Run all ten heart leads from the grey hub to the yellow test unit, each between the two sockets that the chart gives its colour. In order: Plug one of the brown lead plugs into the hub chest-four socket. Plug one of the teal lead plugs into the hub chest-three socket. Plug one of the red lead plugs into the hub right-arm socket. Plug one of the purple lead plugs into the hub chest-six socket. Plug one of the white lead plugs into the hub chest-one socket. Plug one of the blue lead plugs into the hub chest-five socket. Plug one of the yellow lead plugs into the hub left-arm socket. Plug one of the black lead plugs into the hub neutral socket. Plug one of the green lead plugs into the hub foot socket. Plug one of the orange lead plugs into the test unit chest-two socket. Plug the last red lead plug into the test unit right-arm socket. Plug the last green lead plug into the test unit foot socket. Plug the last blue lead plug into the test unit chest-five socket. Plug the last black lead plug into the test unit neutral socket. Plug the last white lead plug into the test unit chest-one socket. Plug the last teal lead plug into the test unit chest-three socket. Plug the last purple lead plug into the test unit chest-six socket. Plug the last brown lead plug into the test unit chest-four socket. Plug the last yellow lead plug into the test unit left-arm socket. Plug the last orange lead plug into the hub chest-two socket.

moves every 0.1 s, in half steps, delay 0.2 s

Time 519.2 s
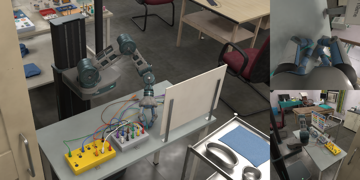C537 R533817590498564423429445456028t500476657i524500657m500524657r476500658e498720645

R500506500
R500508500t500503501i495500500m500495500
Rt500499501r499500501
R499506498t500501499i496500498m500496498r503500498
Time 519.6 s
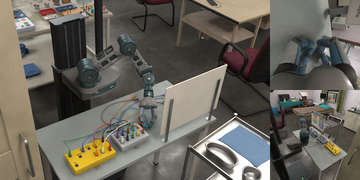C537 R533818590498564423429446456020t500481657i520500657m500520658r481500657e499721645

R499508498i497500498
hold
hold
hold
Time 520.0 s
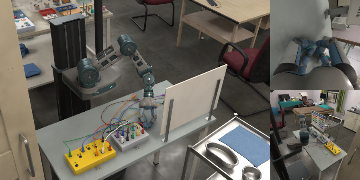C537 R533819590498564423428446456014t500482656i516500656m500516656r482500656e499721645

hold
R498502501
R498498501
R498490501
R500480500
R500470500
R500466500
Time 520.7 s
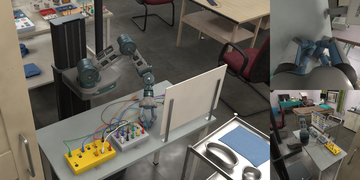C537 R533817590498564424429446456015t500481656i516500656m500516656r482500656e498720645

R500476500
hold
hold
R500500500
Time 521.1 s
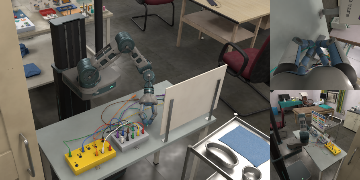C537 R533812590498565424429446456015t500481656i516500656m500516656r482500656e496717644

hold
R496486500
R490460497
R473438491500504500500
R447428484499510503500
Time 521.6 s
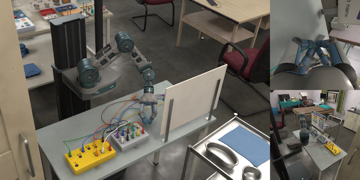C537 R532810590498564424429445456015t500481656i516500656m500516656r482500656e495716644

R424436476500512504500r503500499
R408456471501514508500t500502499i498500499m500498499r504500499
R425494478500512506500t500503499i497500498m500497498r505500498
R470540494498508501500i496500498m500496498r506500497
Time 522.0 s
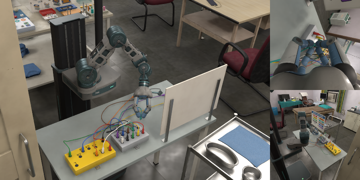C537 R520796586492564424427444460015t500481656i516500656m500516656r482500656e484706641

R512562508499504496500i498500499m500498499r505500498
R534554515500500494500t500502500i501500501m500500501r503500499
R530534512500498494500t500502499i500500501m500500501r504500498
R516520507t500503498i499500499m500499499r506500497
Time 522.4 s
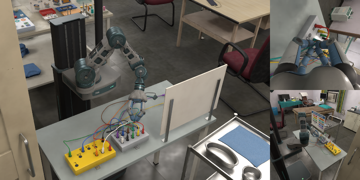C537 R515804585489564424425444464012t500482656i513500654m500513654r483500656e484708641

R505512502i499500499m500499499r505500498
R500506500t500501500i502500501m500502501r502500500
hold
Rr502500499
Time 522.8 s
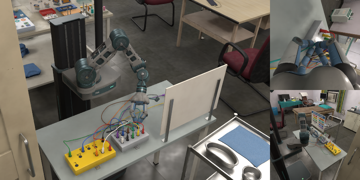C537 R518808586491564424424446464011t500482656i513500654m500512654r483500656e488711642

Rr503500498
hold
Rt500501500i502500501m500502501r501500500
Rt500498500i505500501m500506501r498500500
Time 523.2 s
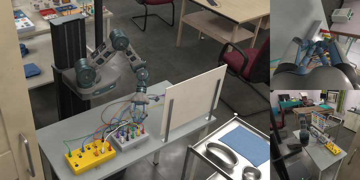C537 R518808586491564424424446463014t500481657i515500655m500514656r482500656e488711642

Rt500496501i507500502m500508502r495500501
Ri506500501
Ri504500501
R500502500t500499500
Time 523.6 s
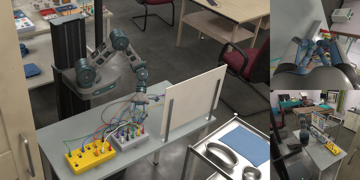C537 R518808586491564424424446463023t500478657i520500657m500520657r479500657e488711642

R501508502r497500501
R500514506t500506500i496500500m500495500r502500501
R503518507
R504518509t500500499i495500500m500495500r495500502
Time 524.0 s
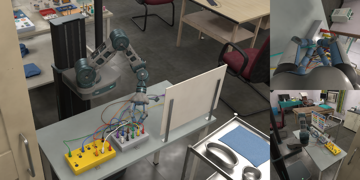C537 R518808587490564424424445464026t500477658i522500657m500522658r481500656e488712642

R505516507i495500500m500495500
R504514505502498499500i495500500m500495500
Ri495500500m500495500
R503508503t500501500i501500500m500494500
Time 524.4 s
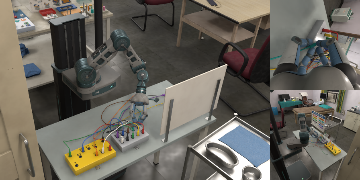C537 R518810588490564423424445464021t500476658i517500658m500516658r488500652e490713643

R505506507m500494500
R505504509i501500499m500494499
R504496511t500503498i496500498m500497498r492500504
R501484508t500506497i490500496m500492495r503500500
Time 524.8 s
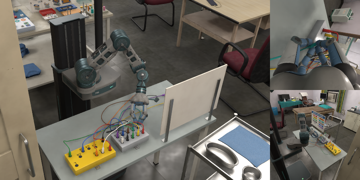C537 R518810588491564424424446463016t500476658i517500658m500510658r487500653e489713644

R498468507t500508497i487500495m500491494r509500497
R500462504t500503499i493500497m500495497r504500498
R501472502t500503499i493500497m500494497r503500499
Rt500504498i492500496m500493496r504500498
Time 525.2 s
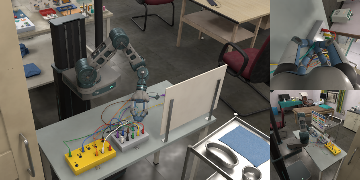C537 R519806590491564424424446463008t500480656i513500656m500507656r484500655e488711644

Rt500505498i491500496m500492496r505500498
hold
hold
R485470501503498497500t500509496i485500491m500485491r512500494
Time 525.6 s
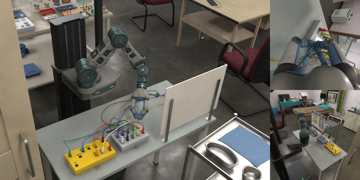C537 R519804590491564424425446463008t500480656i513500657m500507656r484500655e486709644

R463440499509498495500t500514493i477500486m500478485r519500489
R427424489515498494500t500516492i475500484m500476483r521500487
R399428477520498497500i476500484
R384442459526500501500t500517490i473500481m500473480r522500486
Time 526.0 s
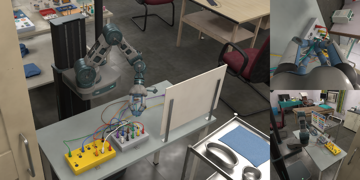C537 R514796590494568426424450460006t500481656i511500656m500506656r486500655e478704642

R380456443534502504500t500519489i470500478m500470477r525500483
R386474426543502505500t500520488i469500477m500469475r526499482
R395486416551502504500
R410498410555502503500r525499482
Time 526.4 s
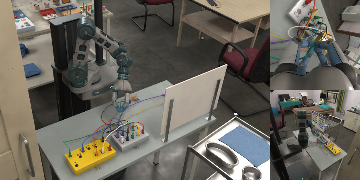C537 R490785582494581442424459450006t500482655i511500656m500506656r487500654e445692632

R424508407555500498500
R434522401555498494500
R439532397554498490500e512538392
R450552393543500490500
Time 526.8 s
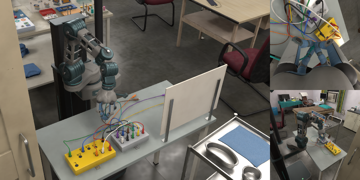C537 R472786564494597478424481438005t500482655i511500656m500506656r487500654e431691627

R458570396531500490500
R481572424517500494500r525499482
R495562455r525499482
R504538481r526500481
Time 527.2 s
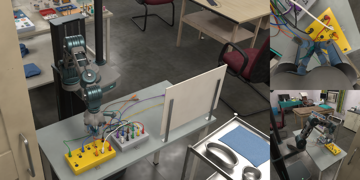C537 R462797544500600506424504436005t500482655i511500656m500506656r487500654e434701603

R506518493
Rt500518490i472500479m500472478r524500484
Rt500513493i478500485m500478484r517500489
hold
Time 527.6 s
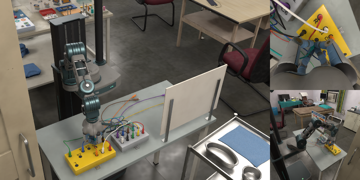C537 R462804540501600507424505436005t500482655i511500656m500506656r487500654e436707595

hold
hold
R507500497t500515492i475500483m500475482r520500487
R513500495t500516491i474500482m500474481r522500486
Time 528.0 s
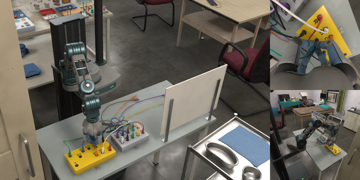C537 R462804540501600507424505436006t500481655i511500656m500507656r486500654e436707595

R511508496t500517491
R504516499m500473480
R495512498
R490506497
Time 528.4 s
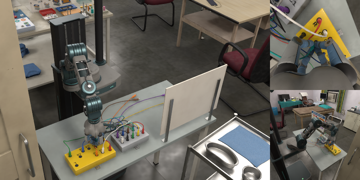C537 R464805539501600507424505436006t500482655i511500656m500506656r487500654e437707594

R491506499
R496510500
R502510495
R505510490t500518490i472500480m500472479r524500484
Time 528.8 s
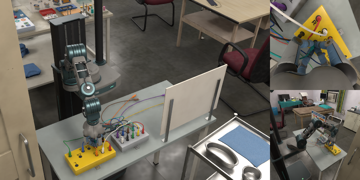C537 R463807539501600507424505436006t500482655i511500656m500506656r487500654e437708593

R506508487t500521488i468500476m500468475r527500481
R506508487t500523486i465500472m500465471r530500478
R503514492t500524485i464500470m500464469r530500477
R500520496
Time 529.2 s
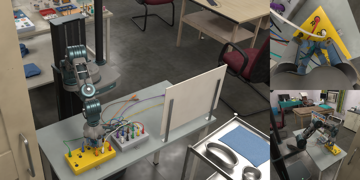C537 R463808538501600507424505436005t500482655i511500656m500506656r489500653e438709592

R499524498
R500528500
R500528500
hold
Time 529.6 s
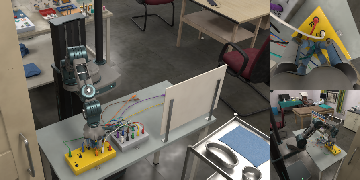C537 R463809537501600507424505436005t500482655i511500656m500506656r489500652e438710591

hold
R500510500i465500471r529500478
R500502500t500518490i473500480m500474479r521500486
R500498500t500507498i493500494m500496494r505500498
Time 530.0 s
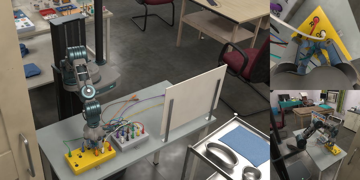C537 R463809537501600507424505436005t500482655i511500656m500506656r489500652e438710591

R500494500t500494502i512500501m500517501r488500504
R500484500498500501500t500487502i519500502m500525502r480500505
R500470500494500500500t500486502i519500503m500524503r478500504
R501458502487500499500t500491501m500517502r488500502
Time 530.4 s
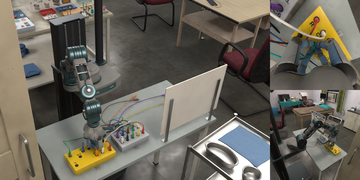C537 R463809537501600507424505436015t500479656i515500655m500513655r483500655e438709591

R501448504480500497500t500498500r497500500
R500438504473500496500t500501500i501500500m500501500
R500432504468500495500t500502500m500497500
R500430504467500498500r501500500
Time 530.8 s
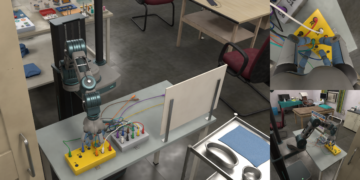C537 R463799537502600496424499435047t500468658i531500658m500534658r468500657e436704598

R503432507469498497500t500505500i495500500m500495500r505500500
R520452531477490496500t500505500m500494500
R543472561483478496500t500505500i495500500r505500500
R563488585483466496500t500501499i498500499m500498499r501500499
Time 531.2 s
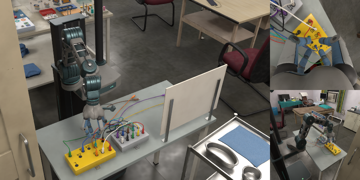C537 R464785538505596473424486436039t500472658i529500658m500530658r471500657e430696613

R573494600480458493500t500506498i491500497m500491497r508500497
R573498605480454493500t500501500i498500500m500498500r502500500
R572500603480452493500t500504499i493500498m500493498r506500498
R572502599479452491500t500509496i487500494m500487494r513500494
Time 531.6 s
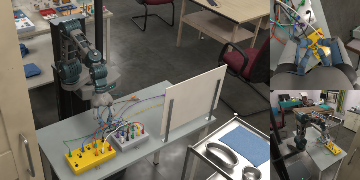C537 R478782556517591463442479422027t500477656i522500656m500523656r477500656e425692628

R569504596481452490500t500499501i503500501m500502501r499500501
R566506593481452490500r495500503
R566506593483450489500e489500515
R566506593484450491500e499500515
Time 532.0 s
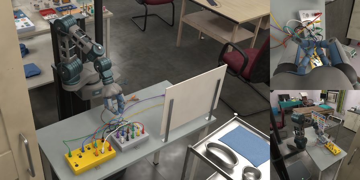C537 R493782576536583458470468410019t500480656i517500655m500518655r482500654e418691636

R565508595486450491500e509502512
R570510593488448490500e515502501
R569512591488448490500
R568510594489448489500
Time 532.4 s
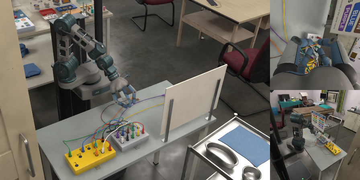C537 R508784596555576465500458409028t500476658i524500657m500524657r476500657e417691638

R570512593492448490500
R573514594493448492500
R574518598495446493500
R577522599496448495500
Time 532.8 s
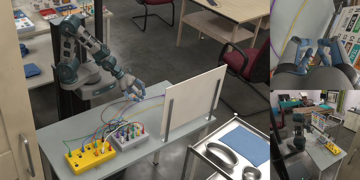C537 R523786616570569483530450419028t500476658i524500657m500524657r476500657e424691636

R579524598496448495500
R577528601498450494500
R577532599500454494500
R575544595500460496500
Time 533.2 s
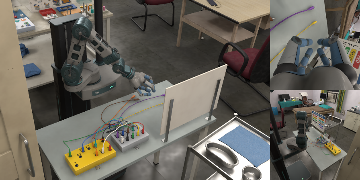C537 R539790637574566508556446437028t500476658i524500657m500524657r476500657e440693632

R571554589501466497500
R550556562504478500500
R528550534
R511532513
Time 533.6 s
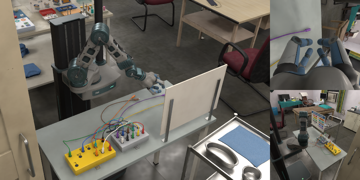C537 R554800657571565529569444454028t500476658i524500657m500524657r476500657e463699632

R503516503503500501500
R502504499
hold
hold
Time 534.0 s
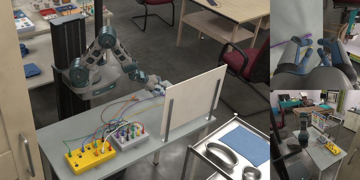C537 R556806660570564531571446454028t500476658i524500657m500524657r476500657e473704632

R511508511
R519518523
R527532532500502500500e537526524
R530538533e541530527
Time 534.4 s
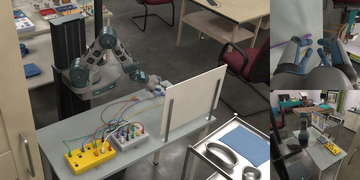C537 R558807662570564532571446454028t500476658i524500657m500524657r476500657e474704632

R522538524e536530521
R511534513499502498500
R503526503
R501520502
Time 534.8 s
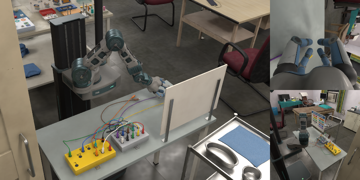C537 R563815667570564531570446454028t500476658i524500657m500524657r476500657e482710637

R500512500
R500506500t500505500i496500500m500495500r504500500
R499508498
R500508500t500504500i495500500m500495500r503500500
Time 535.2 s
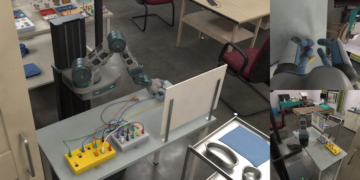C537 R564818668571564530569445453027t500478657i524500657m500524657r477500657e485713638

R500506500t500499500i495500500m500495500r498500501
R500508500t500499500i498500500m500499500r499500501
Rt500503499i497500498m500496498r503500499
hold
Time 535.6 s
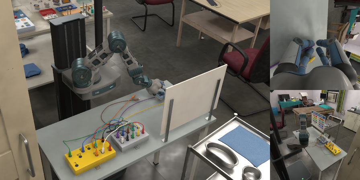C537 R564818668571564530569445453017t500482657i518500657m500518657r481500657e485713638

hold
Rm500499499
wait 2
R498504501
R498498501
R498490501
R500482500t500502499
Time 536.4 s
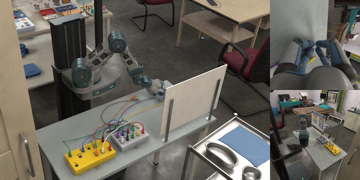C537 R564818668571564530569445453013t500483657i516500655m500515655r482500656e485713638

R500472500
R499466498
R500476500
R500490500
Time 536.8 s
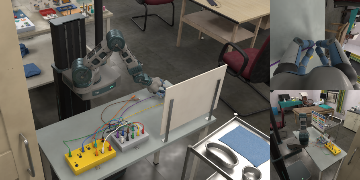C537 R563814668571564530570445453013t500483657i516500655m500515655r481500657e483711638

hold
hold
R487482483499506503500
R476466464498516505500
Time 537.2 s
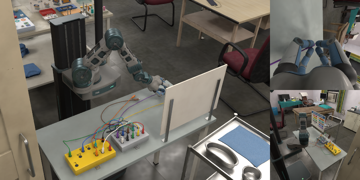C537 R563812668571564530570445453013t500483657i516500655m500515655r481500657e481709638

R461462449499532509500i499500500
R457470439501544513500t500503499m500499500r505500498
R457478439503552514500t500504498i497500499m500497499r506500497
R458480441502554512500i497500498m500496498r507500497
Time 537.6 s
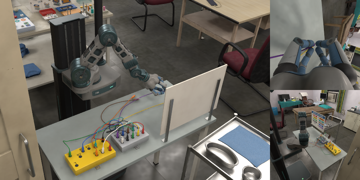C537 R557806659571568519564448443013t500483657i516500655m500515655r481500657e473703638

R461482444504554509500t500505497i496500498m500496498r508500496
R462486446504556509500t500505497i496500498m500496498r509500496e475486514
R465488447503556507500e488488513
R467488448500556506500t500505498m500498499r508500496e496492512
